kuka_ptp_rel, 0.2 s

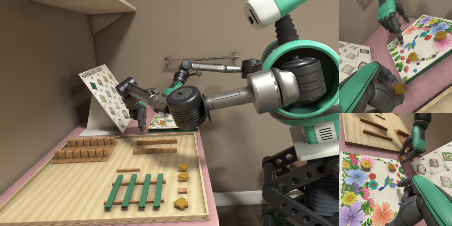R joints 77 64 -57 97 98 -68 -34, 564 -248 48, -1 -1 -100, 50 86 -1, 72, tips 15 -12 123, 16 106 124, 6 43 75, -10 40 67, -22 39 60. L joints 91 11 -68 54 94 -66 -45, 649 -54 30, 1 -5 -100, -17 98 -5, 10, tips 17 -29 124, 17 -65 125, 6 -45 63, -10 -43 56, -22 -42 50. Torso joints 135. Base. Camera 181 981 385, 31 -92 -26, -95 -30 -7

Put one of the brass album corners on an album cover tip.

R: PTP_REL {A1 0.03, A2 -0.01, A3 -0.01, A4 0.07, A5 -0.06, A6 -0.01, A7 0.09}
R: GRIP(71.7)
L: PTP_REL {A1 -0.17, A2 -0.47, A3 0.18, A4 -0.39, A5 0.37, A6 -0.31, A7 -1.41}
L: GRIP(0.0)
